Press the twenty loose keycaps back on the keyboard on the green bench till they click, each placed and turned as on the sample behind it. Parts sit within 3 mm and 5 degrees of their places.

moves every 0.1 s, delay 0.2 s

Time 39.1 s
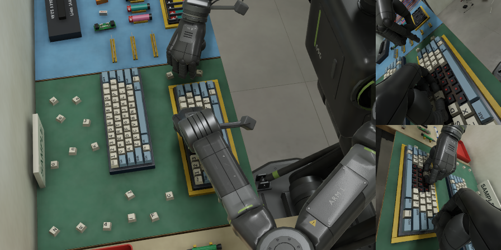C556 R497761467500600500464500407000t521544580i517548624m506544574r490541566l477539560e522703566 L500774427500600500516500401008t518471606i518438609m506456572r490460564l478460558e534725333

L495487499r500500502
L478486499500498500500
R501499498 L458486499500495500500l501501501
R501499491 L440488498500493500500e479493521
R502499480 L431491498500492500500e476494527
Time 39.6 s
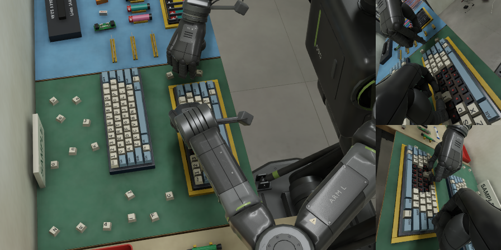C556 R497761467500600500464500407000t521544580i517548624m506544574r490541566l477539560e521703566 L494769427500600500517500402008t518470606i518436608m506456574r490460566l478460559e531722336

R504499458 L425495498500491501500e474495532
R506500439 L425498497500491501500
R507500430500499500500 L429501497500492501500
R507499431e460499431 L434503497500492501500
R506498447e474498445 L450508498500494501500
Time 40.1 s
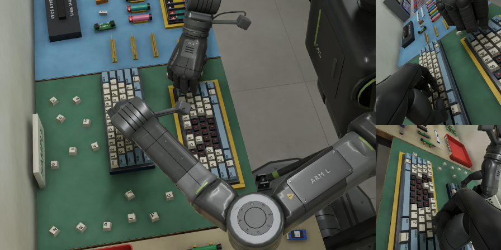C556 R498762448500600500464500407000t521544580i517548624m506544574r490541566l477539560e503702545 L458766427501600500531500405008t518470606i518436608m506456574r490460566l479461560e518721354

R505498465 L467512499500496502500
R503498483 L484510500
L495505500499499501500
hold
L501499500
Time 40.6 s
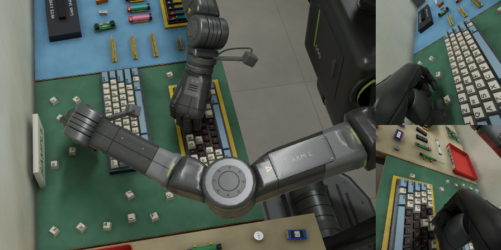C556 R499761428500600500465500406000t521544580i517548624m506544574r490541566l477539560e495702528 L438771427500600500538500408008t518470606i518436608m506456574r490460566l479461560e513722368

R501499500
R501502500 L501502500
R501510500 L501508500
R501516500 L501515500
R501516500 L501518500
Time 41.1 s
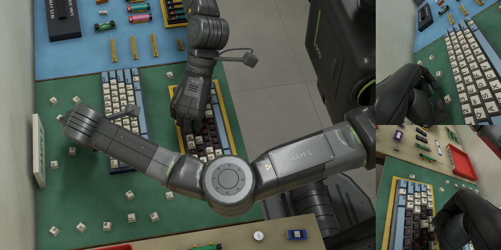C556 R499762428500600500465500406000t521544580i517548624m506544574r490541566l477539560e495703528 L438772427500600500539500408008t518470606i518436608m506456574r490460566l479461560e513722368

R501514500 L501516500
R501513500 L502511500
R501513500 L501507500t500496500i500504500
R502515501 L501503500i500505500
R502518502i499504501 L501502500t500496500
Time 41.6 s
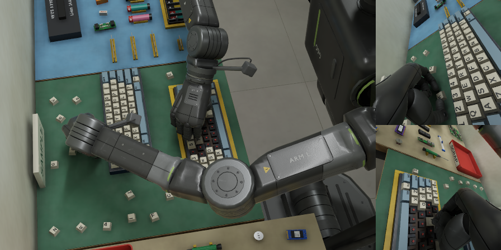C556 R499769428500600499465499406000t521544580i518546624m506544574r490541566l477539560e495708528 L438780427500600500539500408008t518469606i518436608m506456574r490460566l479461560e513726369

Ri499504502 Li501505500
R503514504i499505502 Lt500502499i500501499r500500499l500500499
R503505504i499505502e499497499 Lm500500499
R503497504i499508503 Lr500500498
R503488503i499508503 Lt500499500m500500498l500500499
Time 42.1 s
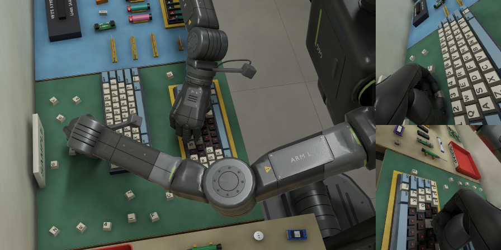C556 R498769427499600498465498406000t521544580i518543623m506544574r490541566l477539560e495708528 L438780427500600500539500408004t517468606i518440608m506456574r490460566l479461559e513727369

R502481504i499507502 L501496500i500501500
R501479509i500501500 L501495500
R500484521i500498499 L502493500e500494500
R497490540 L501488500e499492500
R495495556 L505482501e500490494
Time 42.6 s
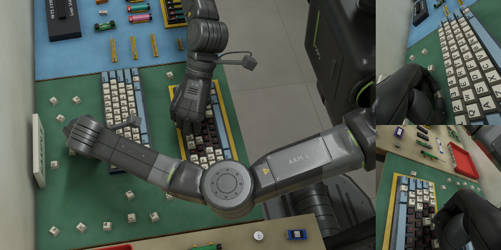C556 R499763431500600500465500406000t521544580i517548625m506544574r490541566l477539560e497702533 L438780427500600500539500408005t517468607i518440608m506456572r491460564l479461558e513726369

R494498566i500502501 L513475504500501500500
R495499566i500502501 L528472508500503500500
R496499563 L547475512500505500500
R496499555 L563482516500507500500e516494464
R497499539 L573490518501508500500e517495466
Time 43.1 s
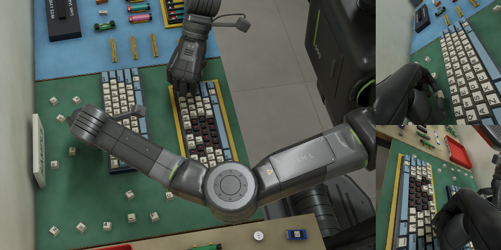C556 R497761460500600499465499407000t521544580i518547624m506544574r490541566l477539560e518703563 L445770429500600500536500407005t517468607i518440608m506456572r491460564l479461558e516721359

R498500523 L577496520501508500500e516497472
R499500509 L579500521500509499500e514500479
L575501520500509499500e510501486
L568503518500508499500e507502491
L558505515501506499500e504504495
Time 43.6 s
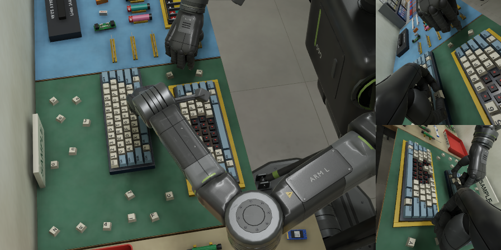C556 R496761475500600500465500406000t521544580i518548624m506544574r490541566l477539560e529704571 L482766438499600499523500403005t517468607i518440608m506456572r491460564l479461558e523720346

L536505510501504499500
L516506504
hold
hold
hold
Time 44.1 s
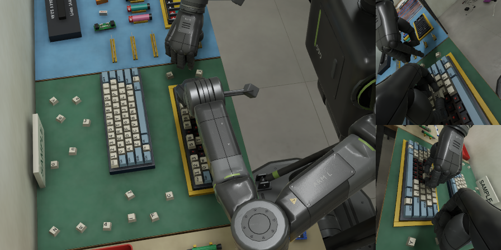C556 R496761475500600500465500406000t521544580i518548624m506544574r490541566l477539560e528705571 L502769444500600500516500401005t517468607i518440608m506456572r491460564l479461558e524722344

hold
hold
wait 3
L501504499
L501509499
L501511498
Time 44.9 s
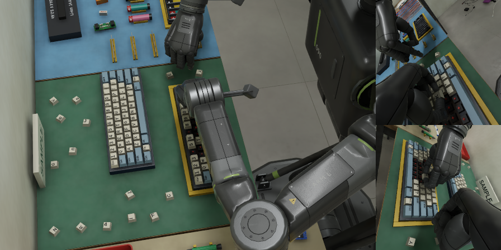C556 R496761475500600500465500406000t521544580i518548624m506544574r490541566l477539560e528705571 L502769444500600500516500401005t517468607i518440608m506456572r491460564l479461558e524722344

L501508499
L501504499
Li500501500
L501501499i500501500
Lt500501500i500499500
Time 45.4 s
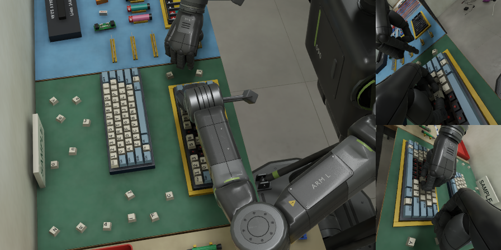C556 R496761475500600500465500406000t521544580i518548624m506544574r490541566l477539560e528705571 L502773443500600500516500401005t517468607i518440608m506456572r491460564l479461558e525724344

Lt500502500i500498500
R501499499 L501499499t500503501i500497500
L501496499t500503500i500497500
L501494499t500501500
L500491499t500499499m500500501r500500501
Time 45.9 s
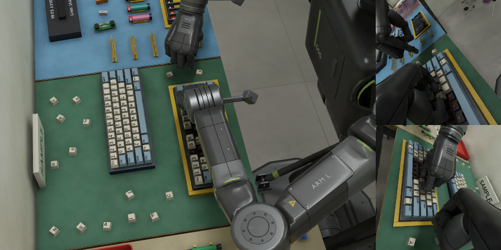C556 R496761475500600500465500406000t521544580i518548624m506544574r490541566l477539560e528705571 L502773443500600500516500401009t517471607i518437608m506456572r491460564l479461558e525724344

L498489498500496500500l500500501
L486487494501485498500t500499500m500500502
L472487489502472495500r500500501
L460489483503459493500
L454493480505452493500
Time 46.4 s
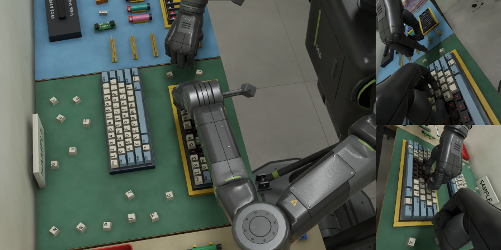C556 R496761475500600500465500406000t521544580i518548624m506544574r490541566l477539560e528705571 L496768442503600502534500406008t517470606i518436608m506456574r491460565l479461559e525722343

R501499499 L450496479506448494500e501500499
R502499498 L450498478508447495500
R503499493 L450499479509447496500
R504499485 L452500479509447498500
R507499467e471493477 L452500479509447500500e490510517
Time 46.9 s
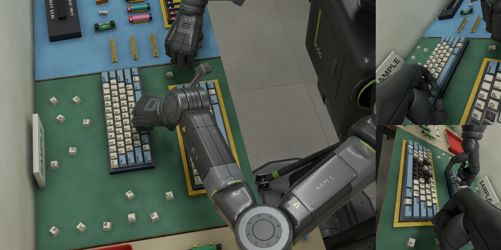C556 R496762474500600500465500406000t521544580i518548624m506544574r490541566l477539560e528704570 L472766432507598519594500467008t517470607i518436608m506456574r491460566l479461559e525723343

R511499450e456491461 L452499479509447502500e487509523
R513499440 L452500480509447503500e484509530
R513499442 L454500481508447505500e481509537
R510499458 L454500482507447506500e480507545
R507499475 L455500483506448507500e479505553
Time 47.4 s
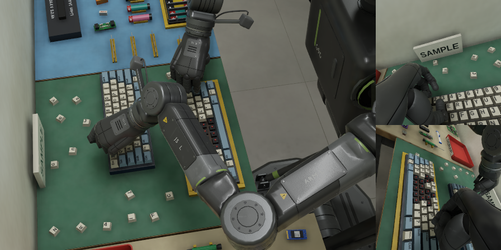C556 R500762451500600500465500406000t521544580i518548624m506544574r490541566l477539560e508701551 L446766423481594530584500555008t517470607i518436608m506456574r491460566l479461559e519728356

R503498490 L460502487504454508500e482502555
L465505490502459507500e485499558
L471509491501465506500e488496558
L479513493500475504500e493494549
L487514495500484503500e496494536
